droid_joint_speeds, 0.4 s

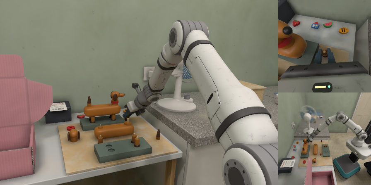R joints 30 52 85 83 21 75, 755 -311 39, 71 0 -71, 0 -100 0, 17. Torso joints 449. Camera -6 389 445, 67 -69 -26, -70 -71 5

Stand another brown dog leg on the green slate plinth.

[0.00, -0.11, 0.10, -0.01, 0.00, 0.00, 1.00, 0.000]
